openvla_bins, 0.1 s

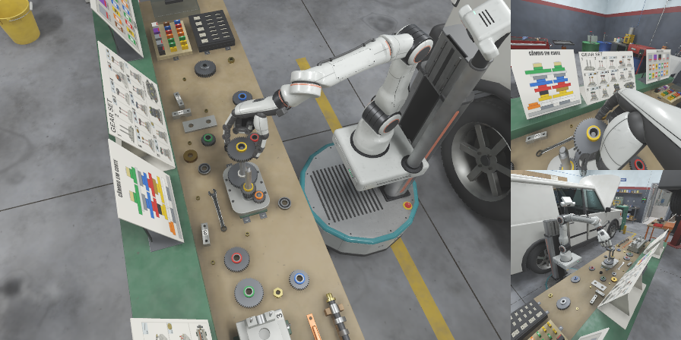R -43 -76 1234, -23 81 54, -88 -40 24, 56, tips 22 14 177, 21 118 178, 9 64 89, -14 61 79, -31 59 72. Base. Camera 2060, 1 -52 -85

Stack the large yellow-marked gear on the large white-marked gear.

128 130 132 128 128 128 75 128 128 128 128 128 128 128 128 128 128 128 128 128 128 128 128 128 128
